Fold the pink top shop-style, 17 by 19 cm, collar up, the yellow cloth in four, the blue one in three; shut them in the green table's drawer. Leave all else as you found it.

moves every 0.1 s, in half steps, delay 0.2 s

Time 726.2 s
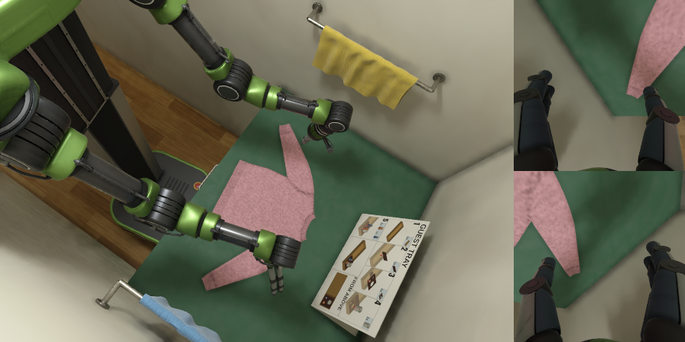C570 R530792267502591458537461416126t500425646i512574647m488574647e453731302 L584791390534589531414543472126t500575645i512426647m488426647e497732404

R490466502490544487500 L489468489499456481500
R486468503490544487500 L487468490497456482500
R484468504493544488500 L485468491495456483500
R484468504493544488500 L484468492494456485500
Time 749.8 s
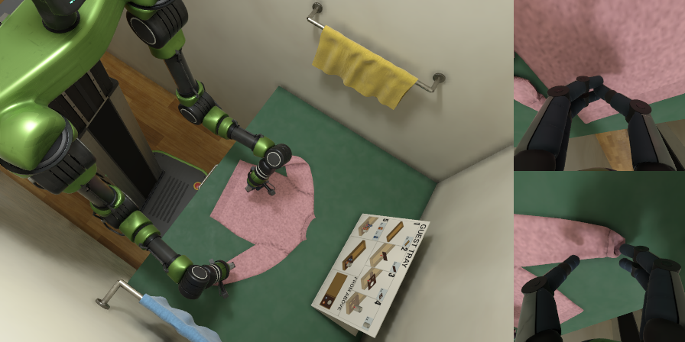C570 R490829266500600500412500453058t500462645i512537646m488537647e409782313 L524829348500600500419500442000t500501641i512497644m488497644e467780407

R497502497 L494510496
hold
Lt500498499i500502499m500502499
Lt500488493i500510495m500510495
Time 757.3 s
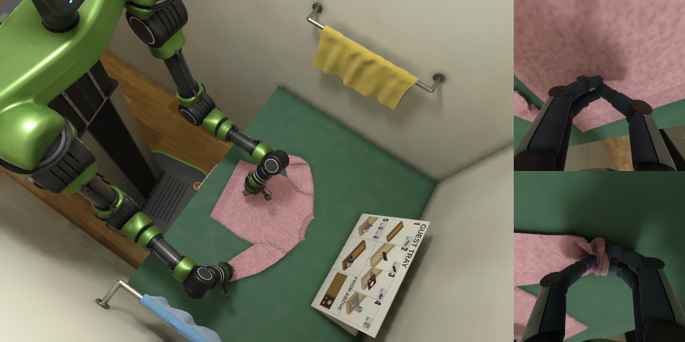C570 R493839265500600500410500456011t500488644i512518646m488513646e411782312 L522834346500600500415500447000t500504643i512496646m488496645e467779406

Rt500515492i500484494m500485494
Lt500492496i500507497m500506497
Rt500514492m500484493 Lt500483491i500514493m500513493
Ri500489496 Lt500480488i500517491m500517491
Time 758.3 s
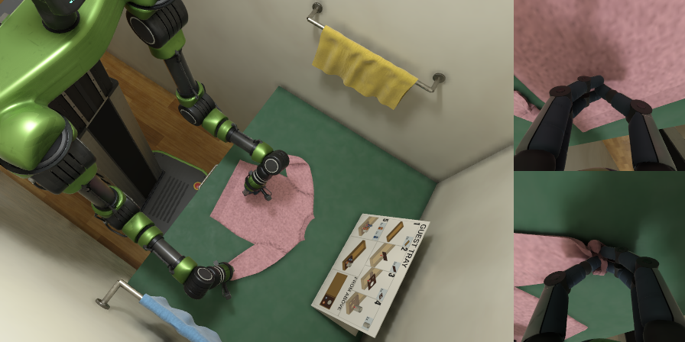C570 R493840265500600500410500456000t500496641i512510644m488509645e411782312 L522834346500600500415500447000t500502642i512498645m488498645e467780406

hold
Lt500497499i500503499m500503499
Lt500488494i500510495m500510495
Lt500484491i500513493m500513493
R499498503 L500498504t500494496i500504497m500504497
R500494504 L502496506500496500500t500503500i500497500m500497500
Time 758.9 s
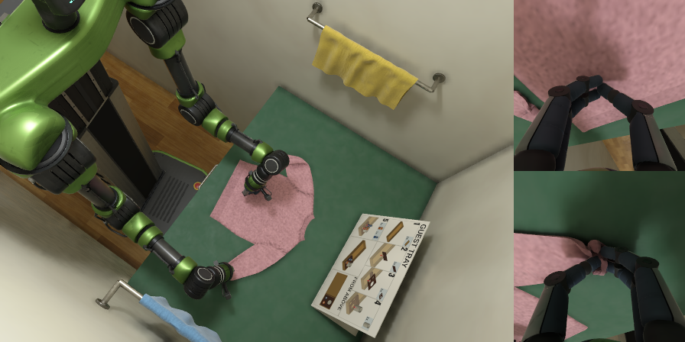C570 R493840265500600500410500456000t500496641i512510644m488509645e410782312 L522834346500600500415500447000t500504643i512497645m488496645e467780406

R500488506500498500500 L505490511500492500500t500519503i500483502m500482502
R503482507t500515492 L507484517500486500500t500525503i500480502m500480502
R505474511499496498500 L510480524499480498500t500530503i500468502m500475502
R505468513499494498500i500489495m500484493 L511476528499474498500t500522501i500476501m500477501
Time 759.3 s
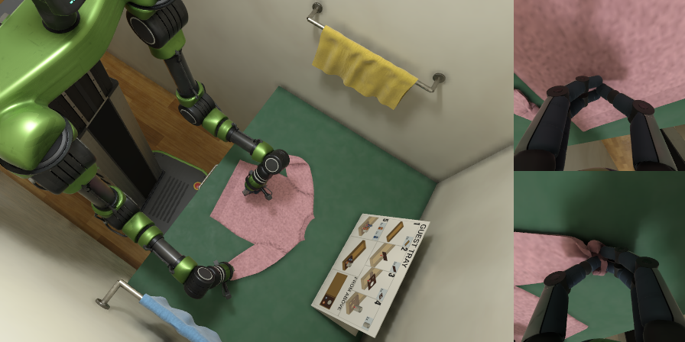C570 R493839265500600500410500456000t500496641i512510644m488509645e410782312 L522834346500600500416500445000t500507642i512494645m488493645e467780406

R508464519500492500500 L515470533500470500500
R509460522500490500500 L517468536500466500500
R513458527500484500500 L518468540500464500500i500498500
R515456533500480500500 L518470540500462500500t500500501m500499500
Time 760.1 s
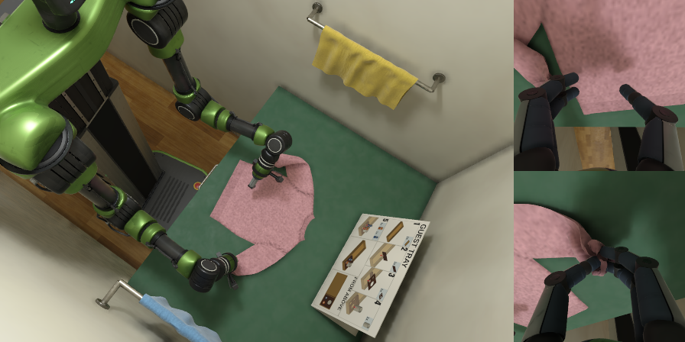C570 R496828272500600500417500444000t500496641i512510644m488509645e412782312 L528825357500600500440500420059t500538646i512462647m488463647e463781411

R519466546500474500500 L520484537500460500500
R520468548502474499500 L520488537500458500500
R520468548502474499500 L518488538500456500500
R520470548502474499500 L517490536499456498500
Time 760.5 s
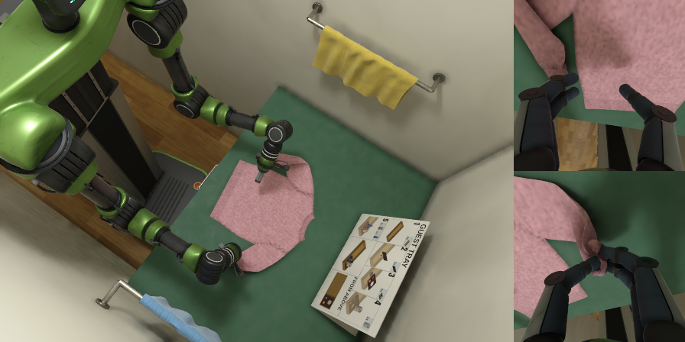C570 R500822279500600499426500433000t500496641i512510644m488509645e414782312 L531822363499600500459500409059t500538646i512462647m488463647e461781414

R518472549501472502500 L519490536501456497500
R518474549500472500500 L517490536502456499500
R520474550500472500500 L519490536500454500500
R520478550500472500500 L519492536500454500500
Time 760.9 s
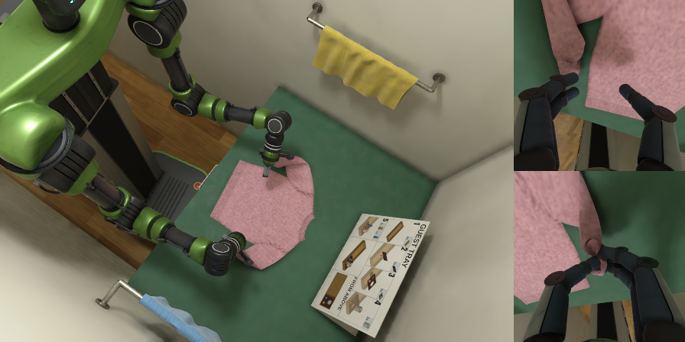C570 R503817286501600500435500424000t500496641i512510644m488509645e417781312 L534820368500600500480500402059t500538646i512462647m488463647e458782416

R520482550500472500500 L518492534500454500500
R520490550500472500500 L516492534500456500500
R520496550502472499500 L516494534499456498500
R520504550502474499500 L516494534501456497500
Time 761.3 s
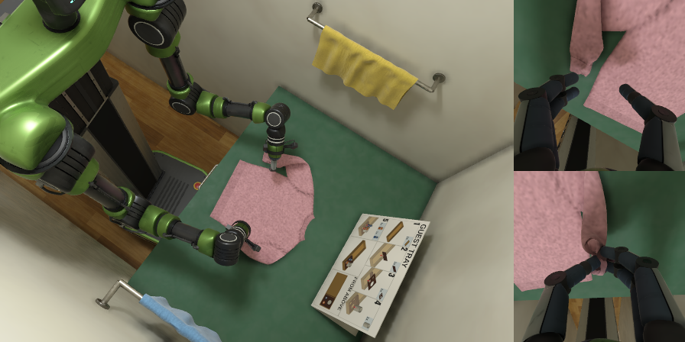C570 R507813295500600499450500413000t500496641i512510644m488509645e421781312 L538819374499600500509500400059t500538646i512462647m488463647e456782417

R520510550502472499500 L515496531502458499500
R520516550500472500500 L514496529502462499500
R520522550500472500500 L512498523500468500500
R519526551500472500500 L509498518499474498500
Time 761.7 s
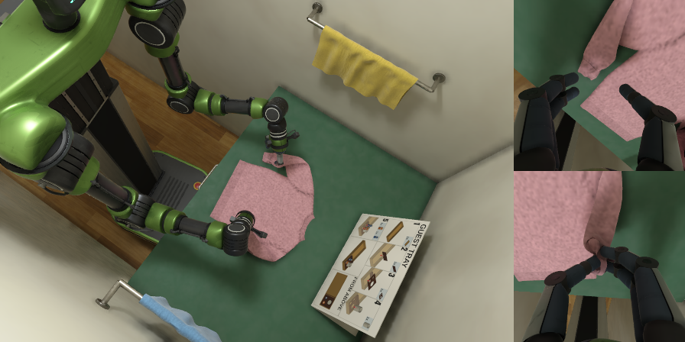C570 R511814303500600500465500407000t500496641i512510644m488509645e425780312 L541818380500600500534500406059t500538646i512462647m488463647e454782418

R518528549502472499500 L505498513500480500500
R519528546502472499500 L504498509
R518530544500474500500 L502498506500494500500
R517532543500474500500
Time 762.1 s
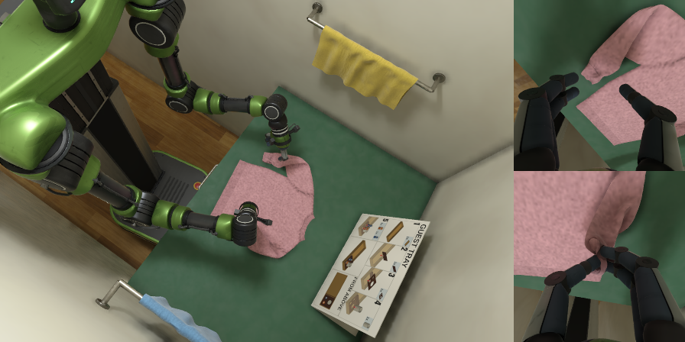C570 R514818312500600500480500402000t500496641i512510644m488508645e428779313 L543818383500600500549500413059t500538646i512462647m488463647e453783419

R515534542500476500500
R514536540502478499500
R512538534500480500500
R511536532499480498500
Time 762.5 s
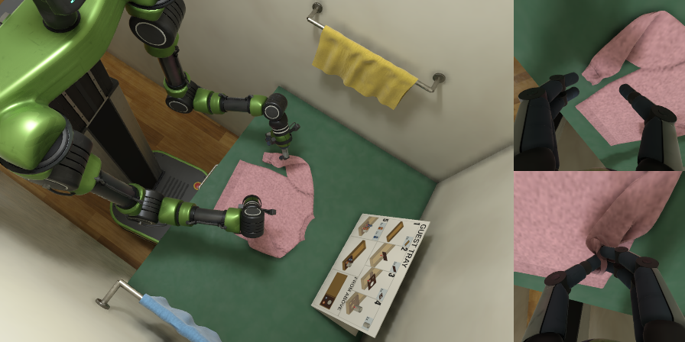C570 R518823319500600500495500400000t500496641i512510644m488508645e432778314 L544818384500600500551500414059t500538646i512462647m488463647e453783419

R509534527499482498500
R505530524500484500500i500488495
R504526520500488500500
R503520514500490500500
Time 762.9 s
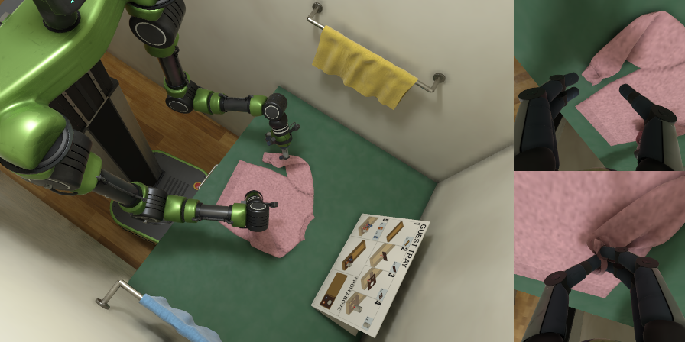C570 R520829324500600500507500400000t500496641i512510644m488508645e435777316 L544818384500600500551500414059t500538646i512462647m488463647e453783419

R502514510m500484493
R500508506
R500504504502498499500
hold
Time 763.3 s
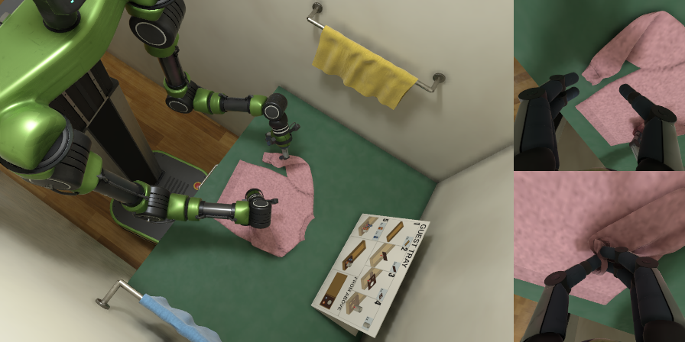C570 R521833327500600499513500401000t500496641i512510644m488508645e437776316 L544818384500600500551500414059t500538646i512462647m488463647e453783419

hold
hold
R496504502 L497500499500498500500
R494508502
R493510505 L497504499500496500500
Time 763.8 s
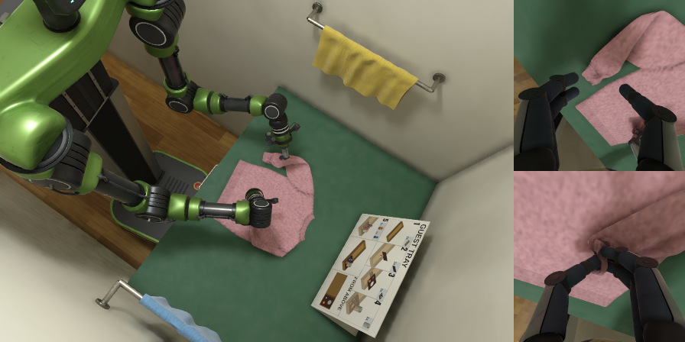C570 R521834328500600500514500401000t500496641i512510644m488508645e437776316 L544818384500600500551500414059t500538646i512462647m488463647e453783419

R493510505 L497506499500494500500
R494506507t500509495i500492497m500489495 L495508498500492500500
R497502508t500496501i500501500m500500499 L495510498500488500500
R497500508t500486504i500507502m500509501 L495514498499486498500
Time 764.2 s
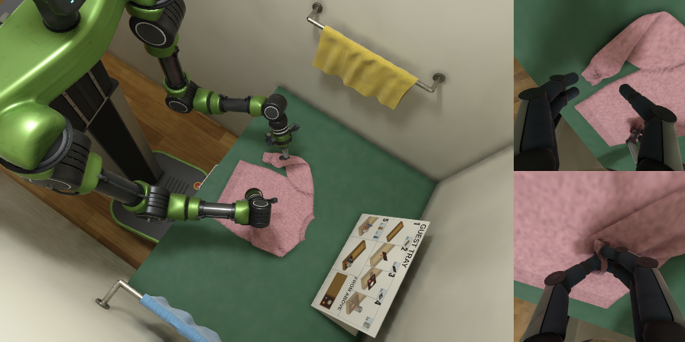C570 R521835328500600500514500401000t500496641i512510644m488508645e437776317 L544818384500600500552500415059t500538646i512462647m488463647e453783419

R497500508t500486505i500507503m500509502 L497520497501484497500
R497500508t500483504i500511503m500513502 L496524495502482499500
R497498508t500493501i500506501m500506501 L496526495500482500500
R497498510t500494500i500507500m500507500 L497528497500480500500
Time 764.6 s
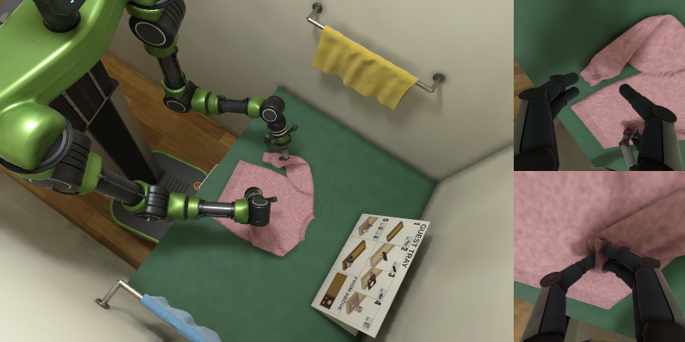C570 R520836329500600500514500401011t500486644i512514646m488514646e436776317 L543821383500600500559500419059t500538646i512462647m488463647e451783419

R497498510i500503500m500503500 L497530497500480500500
R496498510t500495500i500506500m500506500 L497532497500480500500
R496498510m500504500 L495532498499480498500
R496500512 L495534498499478498500
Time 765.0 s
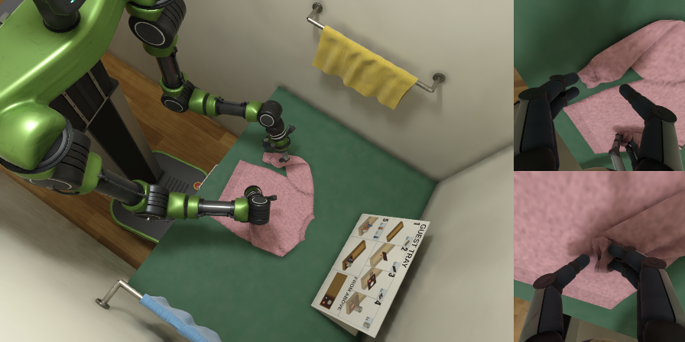C570 R520836331500600500514500401028t500477646i512522647m488522647e436776317 L543826383500600500568500426059t500538646i512462647m488463647e449783419

R495500515 L496532500499478498500
R493500526 L498532501500482500500
R491498536 L498530501500486500500
R491498542 L500528500
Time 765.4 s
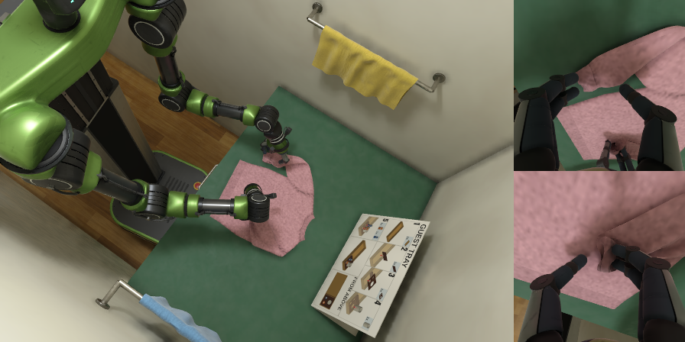C570 R520836333500600500514500401036t500473646i512526647m488526647e436777318 L543831382500600500575500434059t500538646i512462647m488463647e447783420

R495494541500502500500 L497526499
R500476532500508500500 L497522499
R505456524500514500500 L497518499
R507444512500520500500 L497512499
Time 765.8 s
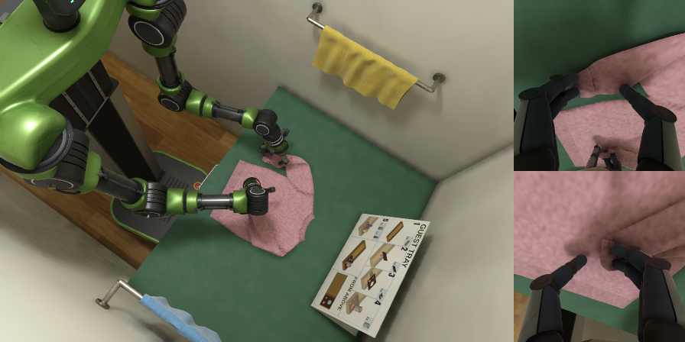C570 R519836339500600500513500401036t500473646i512526647m488526647e435777320 L543837383500600500580500440059t500538646i512462647m488463647e446783420

R509442505500520500500 L498506501
R508450499500518500500 L498504501
R510458492500516500500
R510466487500516500500
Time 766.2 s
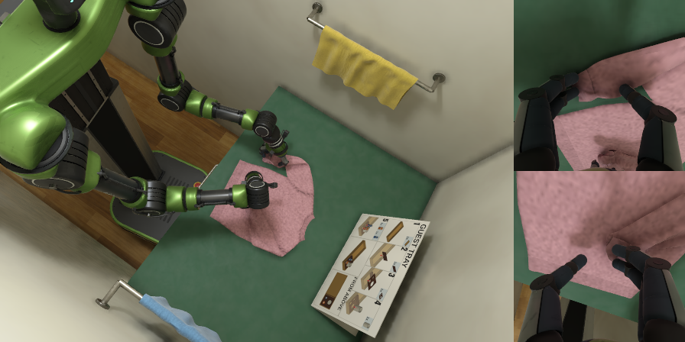C570 R520828342500600500504500400036t500473646i512526647m488526647e435777321 L543839382500600500580500440059t500538646i512462647m488463647e446783420

R511468480500516500500
R512470476500516500500 Lt500500499
R512470471499516498500t500498500i500502500m500502500
R512472465499516498500 Lm500501500
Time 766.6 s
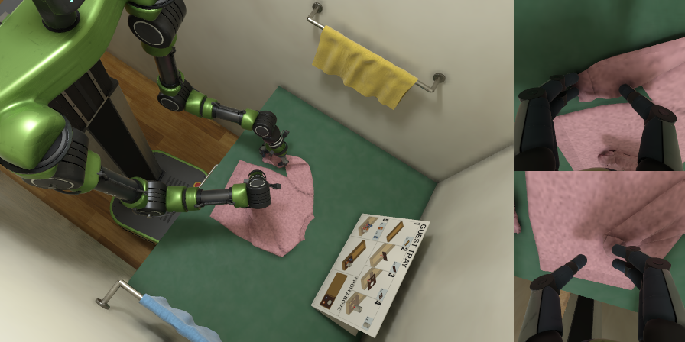C570 R522823341500600500496500400036t500473646i512526647m488526647e435777320 L543839382500600500580499440059t500538646i512462647m488462647e446783420

R514474460500514500500t500497500i500503500m500503500
R513476453500514500500
R516476450500514500500t500497500i500503500m500503500 Lm500501500
R516478444500516500500 Lt500500501
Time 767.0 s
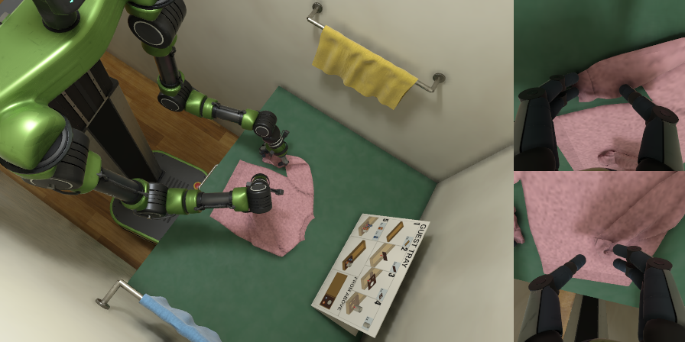C570 R524818335500600500486500401040t500471646i512528647m488528647e436776319 L543839383500600500580500440059t500538645i512462647m488463647e446783420

R516480438500516500500t500497500i500503500m500503500
R515482431500516500500t500497500i500503500m500503500
R515484427500514500500t500497500i500503500m500503500
R518486422500514500500t500497500i500503500m500503500
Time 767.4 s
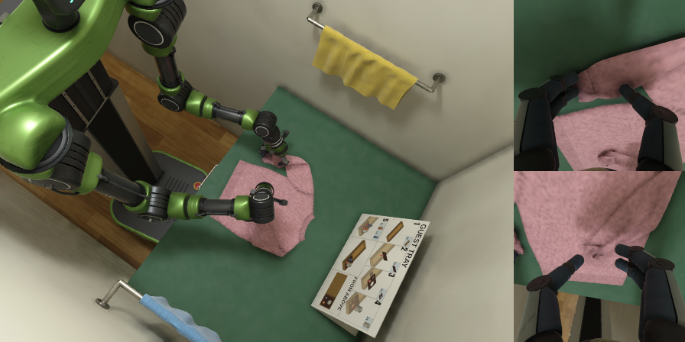C570 R527814326500600500477500403046t500468646i512531647m488531647e439775316 L543839383500600500580500440059t500538645i512462647m488463647e446783420

R518488417498516501500t500497500i500503500m500503500
R518488411497516499500t500497500i500503500m500503500 Lm500502500
R517490409497514499500t500497500i500503500m500503500
R515494414500512500500
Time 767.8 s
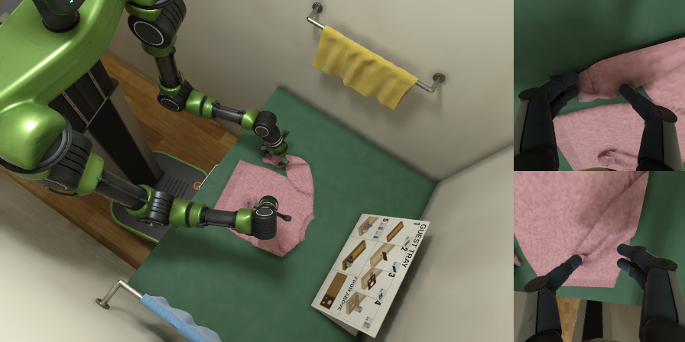C570 R530812315500600501470501405051t500465646i512534647m488533647e442774312 L543839382500600500580500440059t500538646i512462647m488463647e446783420

R513496426500510500500 Lt500501500
R510496444500508500500
R506498461
R502498480499504498500
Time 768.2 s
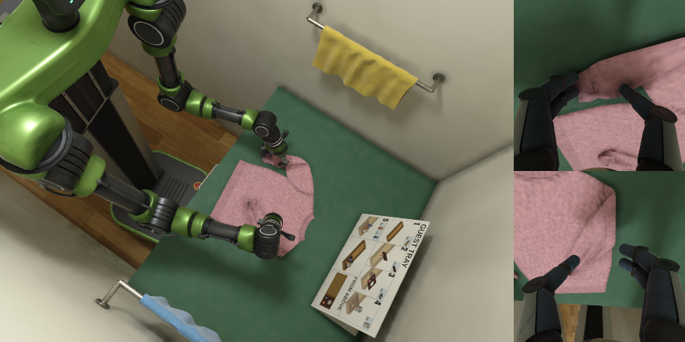C570 R533811299500600500462500408057t500462646i512536647m488536647e445772307 L543839382500600500580500440058t500538646i512462647m488463647e446783420

hold
hold
hold
Lm500501500
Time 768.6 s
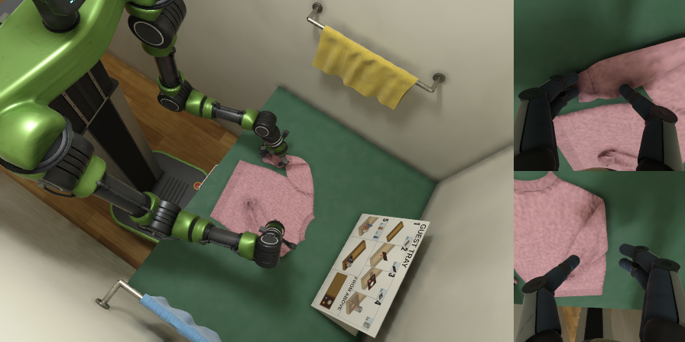C570 R534811294500600500459500409057t500462646i512537647m488536647e446771305 L543839383500600500580500440059t500538645i512462647m488463646e446783420

Lt500494499i500505499m500505499
Lt500489498i500509498m500509499
Lt500485497i500512498m500512498
Lt500487498i500511499m500511499
Lt500493499
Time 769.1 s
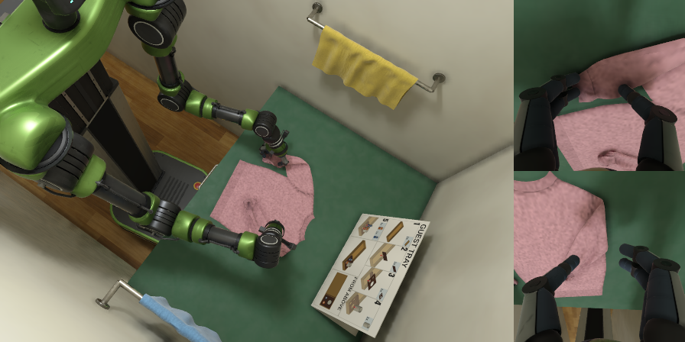C570 R534811294501600500459500409057t500462646i512537647m488536647e446771305 L543839382500600500580500440051t500534645i512466646m488466646e446783420

R497498499 Lt500498500i500504500
Lt500502501i500499500m500500501
Lt500507502i500495501m500495501
Lt500509502i500493501m500493501
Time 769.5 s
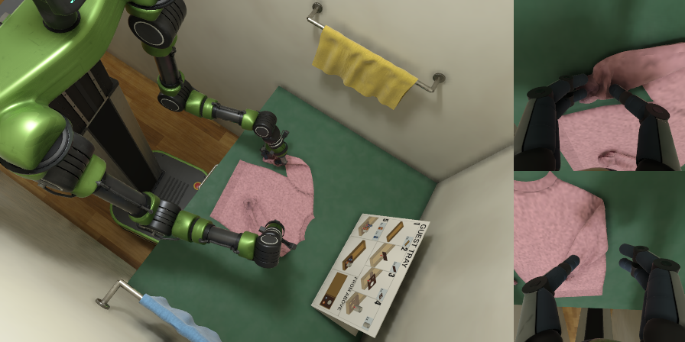C570 R534811294501600500459500409057t500462646i512537647m488536647e446771305 L543839383500600500580500440030t500523643i512476645m488476645e446783420

Lt500508502i500494501m500493501
Lt500506502m500493502
Lt500503501i500500501m500496501
Lm500497502
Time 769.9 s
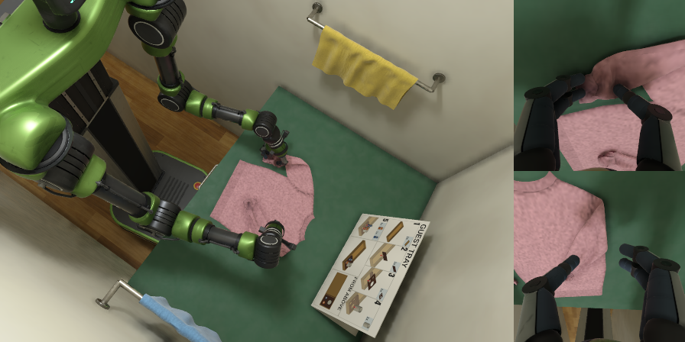C570 R534811294501600500459500409057t500462646i512537647m488536647e446771305 L543839382500600500580500440042t500530645i512471646m488472646e446783420

Lt500499500i500503500m500500501
L498504501t500493499i500505499m500504500
Lt500486497i500510498m500509498
Lt500484495i500511497m500512497
Lt500488497i500509498m500512498
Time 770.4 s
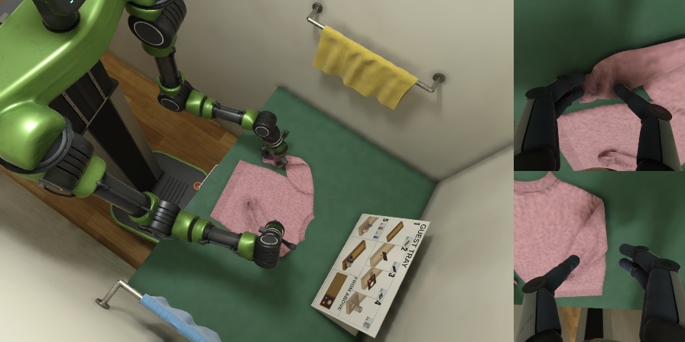C570 R534811294501600500459500409057t500462646i512537647m488536647e446771305 L543839383500600500580500440042t500530645i512472647m488471647e446783420

Lt500495499i500505499m500507499
Lt500501502i500501501m500502501
Lt500503502
Lt500505502i500497501m500498501
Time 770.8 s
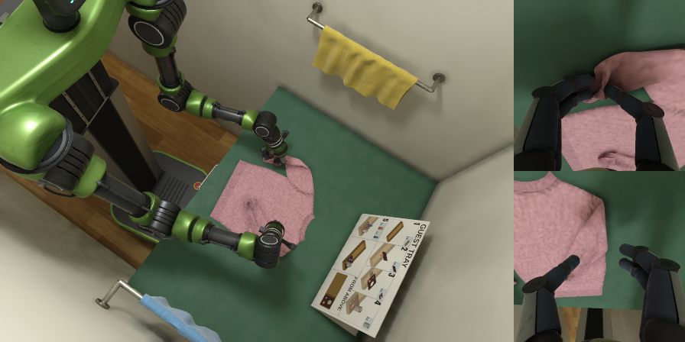C570 R534811294501600500459500409057t500462646i512537647m488536647e446771305 L543840383500600500580500440018t500516643i512482645m488481645e446783420

Lt500508502i500495501m500495501
Lt500508502i500494502m500494502
Lt500508502i500495502m500494502
Lt500507502i500496501m500494502
Lt500502501i500499500m500498501
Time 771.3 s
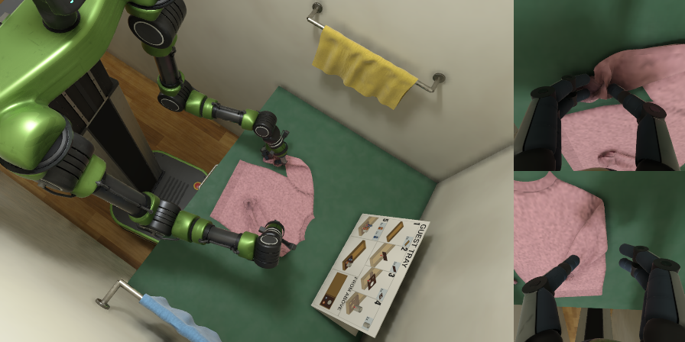C570 R534811294501600500459500409057t500462646i512537647m488536647e446771305 L543839383500600500580500440027t500522644i512478646m488479645e446783420

Lm500498501
Lt500497499i500503499m500501500
Lt500490497i500509498m500507498
Lt500482494i500514496m500513496
Lt500483494i500514496m500514496
Lt500485494i500513496m500514496
